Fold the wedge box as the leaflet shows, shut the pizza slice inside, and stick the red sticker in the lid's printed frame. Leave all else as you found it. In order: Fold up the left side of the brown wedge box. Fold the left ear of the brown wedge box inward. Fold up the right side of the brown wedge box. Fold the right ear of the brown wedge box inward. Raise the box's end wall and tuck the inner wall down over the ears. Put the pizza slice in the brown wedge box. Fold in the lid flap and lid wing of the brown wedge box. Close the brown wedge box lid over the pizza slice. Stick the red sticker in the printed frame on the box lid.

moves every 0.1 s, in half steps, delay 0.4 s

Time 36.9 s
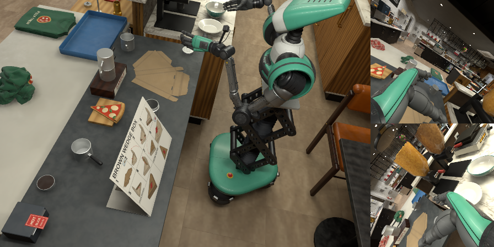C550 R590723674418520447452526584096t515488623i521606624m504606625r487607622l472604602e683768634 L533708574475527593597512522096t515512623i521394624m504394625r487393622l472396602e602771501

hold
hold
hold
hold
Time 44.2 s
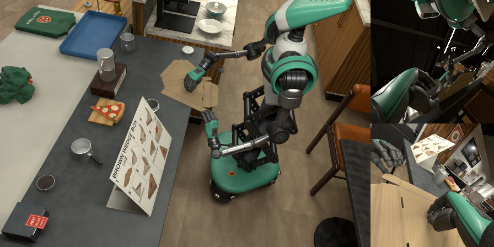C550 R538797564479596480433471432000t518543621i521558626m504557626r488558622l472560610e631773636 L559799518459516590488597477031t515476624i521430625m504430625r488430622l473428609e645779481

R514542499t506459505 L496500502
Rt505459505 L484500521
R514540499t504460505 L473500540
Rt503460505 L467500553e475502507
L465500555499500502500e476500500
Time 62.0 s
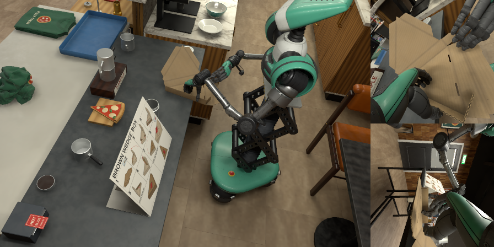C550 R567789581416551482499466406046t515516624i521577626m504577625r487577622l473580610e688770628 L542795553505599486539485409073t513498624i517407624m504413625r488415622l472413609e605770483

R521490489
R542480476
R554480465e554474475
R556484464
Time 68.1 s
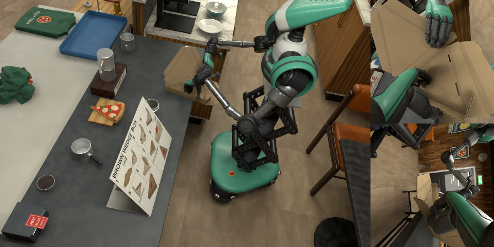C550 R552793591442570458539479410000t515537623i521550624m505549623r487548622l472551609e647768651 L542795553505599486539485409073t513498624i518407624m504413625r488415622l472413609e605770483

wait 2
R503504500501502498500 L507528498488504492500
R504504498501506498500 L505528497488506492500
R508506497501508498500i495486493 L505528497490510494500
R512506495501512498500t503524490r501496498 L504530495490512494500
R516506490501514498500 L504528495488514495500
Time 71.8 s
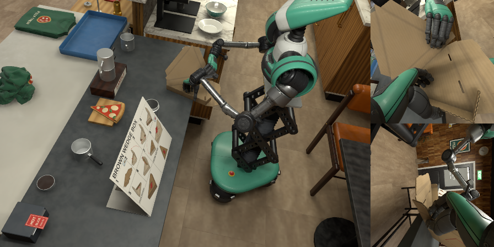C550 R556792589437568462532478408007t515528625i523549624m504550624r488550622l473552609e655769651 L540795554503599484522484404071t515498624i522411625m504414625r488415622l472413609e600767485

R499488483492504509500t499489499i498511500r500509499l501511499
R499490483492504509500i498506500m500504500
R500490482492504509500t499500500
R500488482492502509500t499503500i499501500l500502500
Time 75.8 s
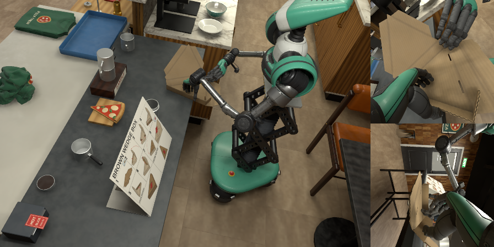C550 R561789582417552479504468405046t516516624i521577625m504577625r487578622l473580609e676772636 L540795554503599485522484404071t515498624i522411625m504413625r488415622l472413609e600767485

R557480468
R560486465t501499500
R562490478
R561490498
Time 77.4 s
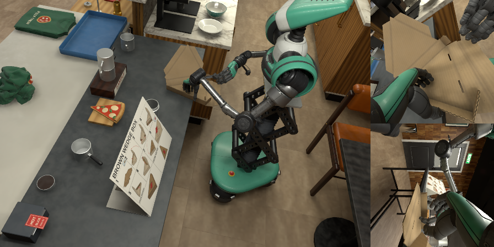C550 R577785577417553484500470404045t515517624i521577625m504577625r487578622l473580609e690761643 L540795554503599485522484404071t514498624i522410625m504413625r488415622l472413609e600767485

Rt500498500i500502500m500502500r500502500l500501500e466474550
R505508512509492505500t500492500i500507500m500508500r500507500l500507500e454448574
R517516526519482509500t500487500i500513500m500513500r500513500l500509500e435412598
R526524537526474512500t500483500i500516500m500516500r500516500l500512498e418384606
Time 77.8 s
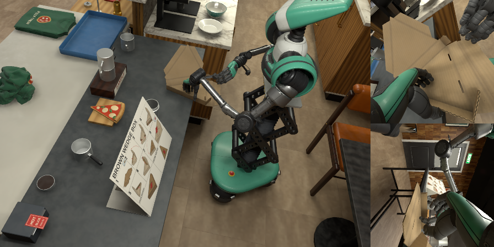C550 R577785577417553484499470405045t515517624i521577625m504577625r487578622l473580609e684756655 L540795554503599485522484404071t514498624i522410625m504413625r488415622l472413609e600767485

R528526538528472514500t500483500i500517500m500517500r500515500l500512496
R525532538528472514500t500484499i500513499m500517500r500516500l500512495
R522536541525474514500t500488498i500508499l499511495
R511548539517478515500t500494499i500506499r500507500
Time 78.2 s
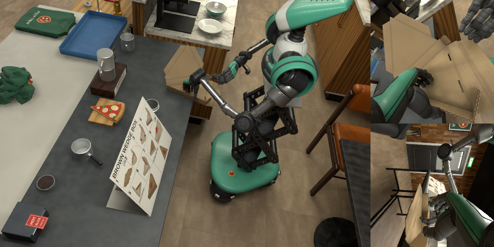C550 R580787580416551482508478403064t515508624i521587626m504587625r487587622l472588609e672741672 L540795554503599485522484404071t514498624i522410625m504413625r488415622l472413609e600767485

R502562528506482511500
R495572517499482510500t500499500r500501500
R493586517495482512500
R486596519494480513500
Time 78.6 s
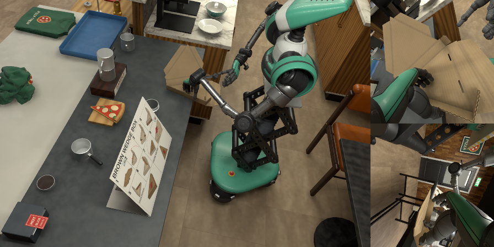C550 R585793588415546475527498404096t515489623i521603625m503605625r487605622l472602603e657723681 L540795554503599485522484404071t515498624i522410625m504413625r488415622l472413609e600767485

R459578520496482510500
R423542518499484504500
R420490515503490497500
R440450511506492490500
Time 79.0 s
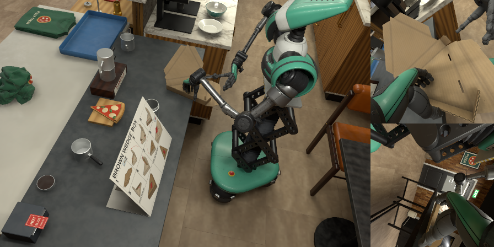C550 R585808591415538464539500408096t515488623i521604625m503606625r487606622l472604602e653733678 L540795554503599485522484404071t514498624i522410625m504413625r488415622l472413609e600767485

R466422508506494487500
R476414506506494487500
R479412506506490487500
R476412503505486488500
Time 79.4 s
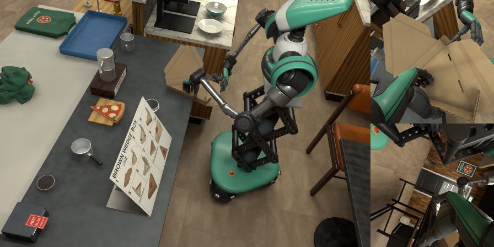C550 R573813594418536455548500412096t515488623i521604625m503606625r487606622l472604602e646735677 L540795554503599485522484404071t515498624i522410625m504413625r488415622l472413609e600767485

R469432502501478493500l497500500
R462456498497470497500r499500500
R461472487493474502500r498499500
R466478472492488503500l500501499
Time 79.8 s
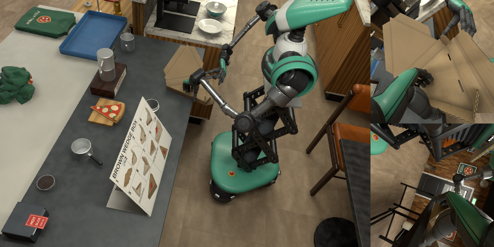C550 R569797595424544452554501416096t515488623i521604625m503606625r488606622l474605602e645724680 L539795554503599485522485404073t513499624i522409625m504412625r488415622l472413609e600767485

R477484456493508505500r498498500l500502499
R488486450495524506500
R497492460496524505500r498497501
hold
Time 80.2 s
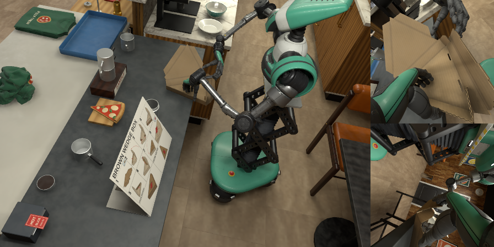C550 R564788593434544440567500426096t515488623i521604625m503606625r489608621l472602603e639726679 L539795554503599485522485404072t513498624i522410625m504413625r488415622l472413609e600767485

R495502496500504500500t499502500r500499501
Rt499503501r501501500
hold
hold
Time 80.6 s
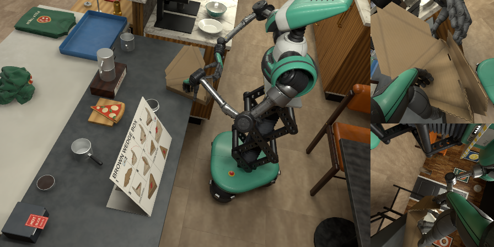C550 R562785586425540447558500418096t515486622i521604625m504607625r487606621l472604602e639727679 L539795554503599485522485404072t513498624i522409625m504413625r488415622l472413609e600767485

R494500476498514499500m500498501
R494498455498526496500
R494496444497534492500t500503501
R491494450497536492500t500504501m499498501
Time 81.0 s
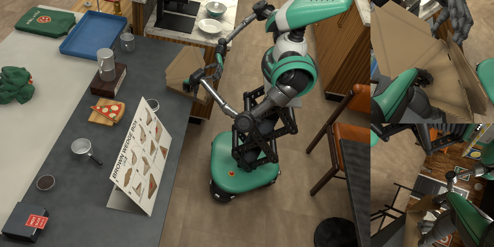C550 R562785586425540447557500418096t515487623i521604625m504607625r488607622l472604602e639727679 L539795554503599485522484404072t514498624i522410625m504413625r488415622l472413609e600767485

R486494464495538488500
R480496477493538486500t500505502
R477498487498538485500t500505502m498498500
R477500490503538484500t500506502
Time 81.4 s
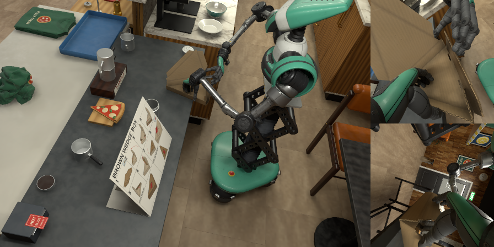C550 R561785577417542463539497408096t515486622i521604625m505607625r488607622l472604602e637730678 L539795554503599485522484404072t514498624i522410625m504413625r488415622l472413609e600767485

R473502492509536484500t500508502
R473508495516532482500t500509503
R473512497521528479500t500510504
R473516500525524474500t500511504m500499500
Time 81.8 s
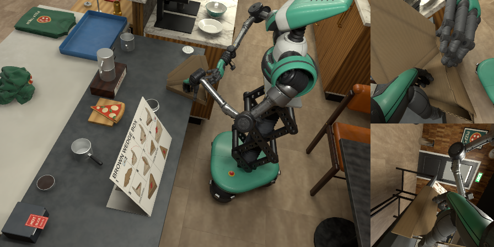C550 R559784575415550485514493401096t515484622i521604625m505607625r488607622l472604602e631730676 L539795554503599485522484404072t513498624i522410625m504413625r488415622l472413609e600767485

R476520500525520471500t499510503m501501500
R479520500525518471500
R484518500518512479500t497510503i503496502 Lt501499500
Ri503496502 Li500500501m500498501r500495500l500495499
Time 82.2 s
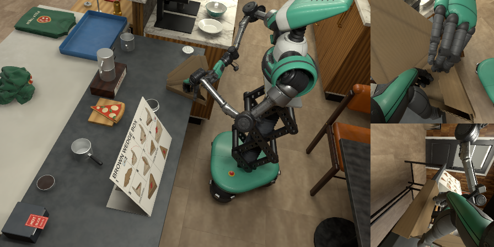C550 R556785576421562507495504400096t516486622i520608623m503605626r488607622l472604602e620728672 L540795554503599484522484404071t513497624i521410625m504413625r488415622l472413609e600767485

Rt496511503i504495502m500501500 Lt500502500m500497501
Rt496512503i504494502
Rt496512503i505493503 Lt500501500m500496500
Rt495511503 Lm500495500
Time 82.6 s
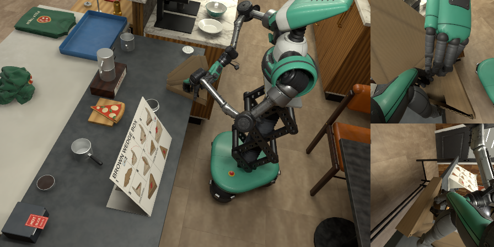C550 R555787576431570519489515402096t517486622i517609623m504606626r488607622l472604602e612725668 L540795554503599484522484404068t515495624i521410625m504413625r488414622l472412609e600767485

Rt495511503i506492504 L498530493
Ri506491504 L494530495m500495501
L487530497
R483512501t494512503i507490504 L479530497
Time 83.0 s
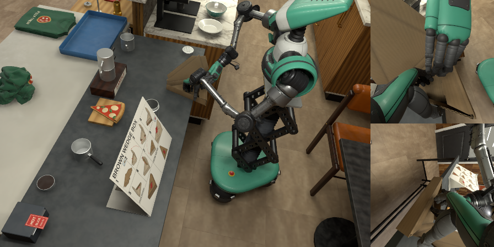C550 R555787576431570519488515402096t517487623i517609623m504606626r488607622l472604602e612725668 L540795554503599484523484404070t515496624i521411625m504412625r488410622l472408608e600767485

R473512503t494512503i507492503 L470530498m499494501
R463510505t494512503i508494503 L462530498i497496500
R461508505i507495502 L457530500
R461508505i506496501 L455530500i496493500m499492501
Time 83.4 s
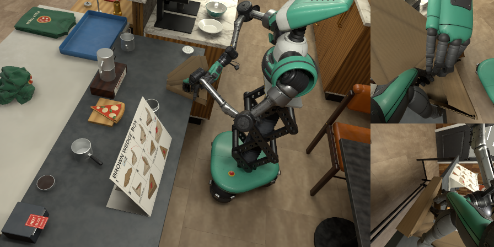C550 R555787576431569520487515402096t516487623i518605624m504606626r488607622l472604602e611726668 L538795555503599484522484404068t515496624i523413626m505412625r488410622l472408608e599767486

R462508504t497510502i505498501 L457530500i496490500m499491501
R465510504i504498501 L460530500i496489500m499490501
R468510503t498508502i504498501 L466530499i496487499
R473508503i503499500 L476530497i496485499m498490501
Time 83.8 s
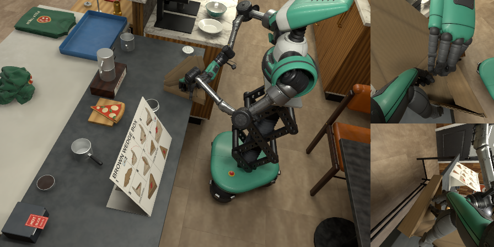C550 R549787577431570520488516402096t514489623i522603625m504606626r488607622l472604602e610725667 L532795555504599484521483404066t515496624i523417626m505413625r488410622l472408608e595764489

R480508501t499506501i503500500 Li496484499
Li497485498m498491501
Rt499505501i503501500 Li498485498
Ri502502500 Lm499493501
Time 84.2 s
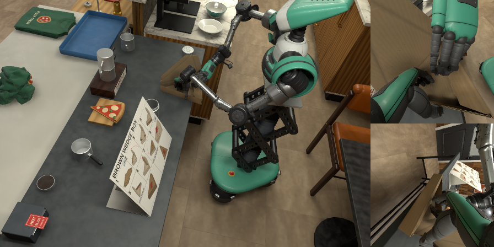C550 R544787578431570520488516402096t514491624i523603625m504606626r488607622l472604602e609724666 L526794556504599484521483404068t515496624i520416626m504411625r488410622l472408608e591762492

Rt499504501i502502499 Li499485498
Rt499503501i502503499 Lm499494502
Ri502504499 Li500485498m499494502
Rt499503501i502505499 Lm499495502
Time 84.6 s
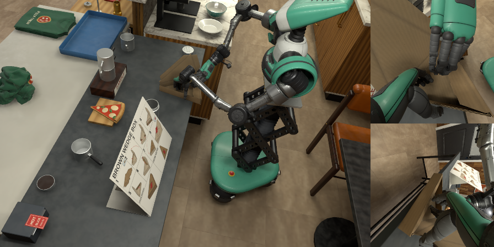C550 R543787578431570520488516402096t514491624i523603625m504606626r488607622l472604602e608724666 L526794556503599484522484404070t515496624i519412625m504409625r488410622l472408608e591762492

Rt500503501i502505498 Li501486498
R494510498504500498500t500502501i500497500m500496500r500496500l500497502 Li501487498
R500510497508502499500t501501500i500491500m500490499r500491500l500493504
R504512495513506501500i500489500m500489499r500488500l500491505 Li502488498m498495502
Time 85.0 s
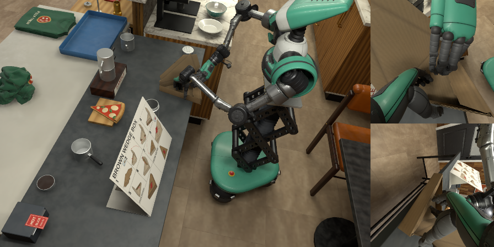C550 R543788578431570520488517402096t514489623i522603625m504606626r488607622l472604602e608724666 L526794556503599484522484404071t515496624i519410625m504409625r488410622l472408608e591762492

R506512500513518501500t501500500m500488500r500489500l501491504 Li502489498
R509512502511528499500i502489500m500487500r500488500l501490504 Li502491499
R509510502510536498500i502486501m500487501r500488500l500491502 L498530496490500496500m498495502
R509510502510536498500i503485501m500488500r500488500l500489501 L497530495488504495500i501499500
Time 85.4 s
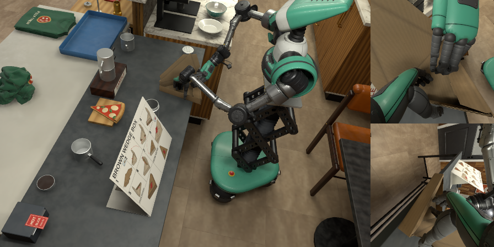C550 R544788578431568525486521403095t515488623i519598625m504598625r488598622l472598606e607724664 L526794556503599484522484404073t515496624i520408625m505409625r488410622l472408608e591762491

R506510502510536498500i503487501m500488500r500488500l500488500 L495530493488506495500i501500500m497495502
R503512503507536498500i503488500m500488500r500488500l500489500 L495530493488506495500i501502500
R504514501498536499500i502489500m500495500r500495500l500495500 L498532493490506496500i501504501
R504516501492536501500i502489500m500495500r500495500l500495500e488522474 L498530493491504495500i501505501
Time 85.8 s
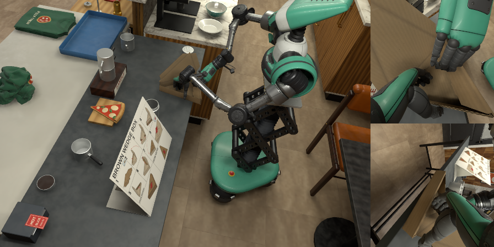C550 R546788578438565543465526410082t515488623i518588625m504583625r488584622l473585609e602729659 L525794556502599484521484403075t515496624i521402625m505410625r488410622l472408608e591762492

R503518500489534501500i502489500r500497500 L497530492491504495500i501507501
R502518501489534501500t500508502i502499500m500499500r500498500l500498500 L497530492488506495500i501508501m496493501
R502518501487534502500t500522504i502493499m500496499r500499500l500499500 L497530492487506497500i501509501
R502518501487534502500t500535503i501487498m500493498r500499500 L497530492490506496500i501510501m496492501
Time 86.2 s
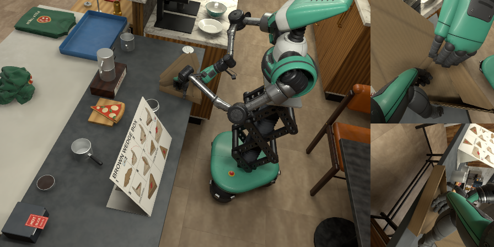C550 R548789578449566556444524421074t515488623i519581626m504573625r488574622l473576609e599734652 L525794556501599484516484403074t515496624i520403624m505412625r488410622l472408608e590761492

R498518499489534504500t501537500i501482497m501491497 L497530492490506496500i501512501m497491501
R497518500487532502500t501526497 L498530490490506496500i501513501
R497516500481528497500t501515496i501483497m500496499 Li501514502
R496512499474524493500t499495499i501496501m499507503 Li501514502m498490501
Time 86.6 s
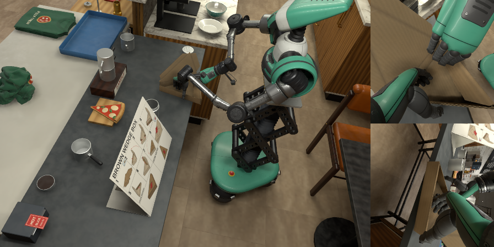C550 R549790578460570560426514434051t515507627i519579625m504568624r488571622l473573609e598739648 L525794557501599484512484402073t515496624i521404624m503412625r488410622l472408608e590760493

R495512496471522491500t498492500i501496501 Li501514501m499490501
R494512495468520491500t498491500i502497501e511508509 Lm499490501
R494514495470518492500t499496500 Li500514501
R492514493468518494500t500499500 L501530490i500514501m500490501
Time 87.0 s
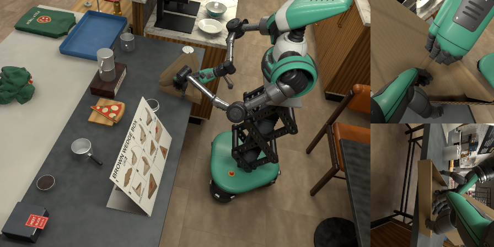C550 R549792577471577557414506449021t516530624i519571625m504563623r488570622l473573609e599743645 L524794556500599484509484402072t515496624i521406625m503411625r488410622l472408608e589760493

R494512495467518495500t501501500i502497500 Lm500489501
R494512495467518495500i503497499
R494512495467516498500 Li499512501m500489501
R495512493469516499500t500501500 Lm501489501
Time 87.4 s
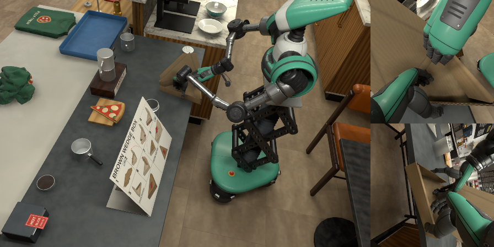C550 R548793575481589542408500460033t514522624i520570626m504569626r488570622l473573609e601744647 L524794557500599484509484402070t515496624i522410625m503411625r488410622l472408608e589760493

R497512495467514501500 Lm501489501
R498512496467514501500 Li498512500m501489501
R501510496467514501500
R501510496472514499500i500498500e521506516
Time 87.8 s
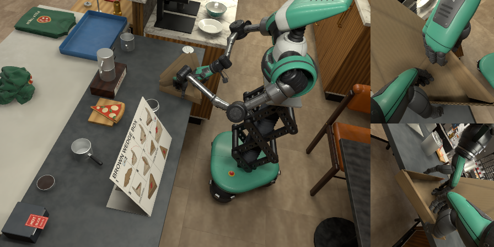C550 R548794574486596524404493473032t515523624i522570625m504569626r488570622l473573609e605747650 L524794557500599484509484402070t515496624i522410626m503411625r488410622l472408608e589760493

R498510493483510485500i499497500e500498500
R495508490493506472500e481494486 Li500497500
R492506488498504466500 Li500491500
R494508489499504465500m501500499 Li501490500m500493503
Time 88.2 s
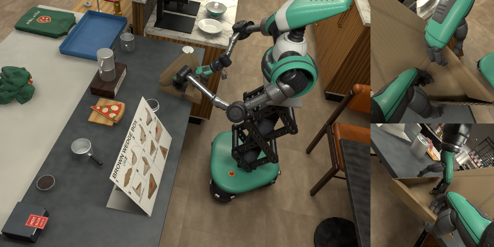C550 R548795573486599504402487485031t515524624i522570625m503570626r488570622l473573609e611749654 L524795556500599484509484402066t515496624i521420626m504409624r488410622l472408608e589760493

R494506489500504463500 Li501489500
R495506490498504466500i500498499 Li501488499m500494503
R497506492499502477500 Li500489499m500495503
Rm500499500 Li500489499
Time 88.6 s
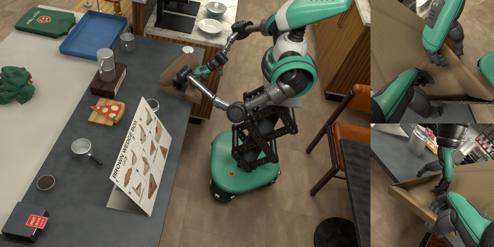C550 R547795571505600502401506490031t515524624i521569626m504570625r488570622l473573609e606748650 L524795556499599484509484402068t515496624i520419626m504407624r488410622l472408608e589760492

Lm500496503
Rm500499501 Li500493499m499496503
Rt500501500i501500500m500501501r500499500l500499500
R498506499t500505500i500501500r500495500l500495500
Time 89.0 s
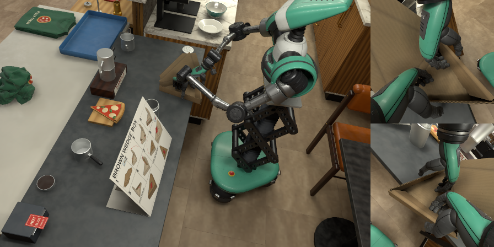C550 R547795570520598502402521492031t515524624i521570625m504571625r488570622l473573609e603747646 L524794556500599484509484402072t515496624i521411625m505408625r488410622l472408608e589760492

R497508500498498496500m500501500 Li500499500m499496502
R494508500500498494500t500504500i500501500r500495500l500495500 Li500504501
R497510500500500494500t500504500r500500499l500495500 Li500506501
R499510502500500494500t500507499i500497500m500498500r500499500l499500500 Li500507501
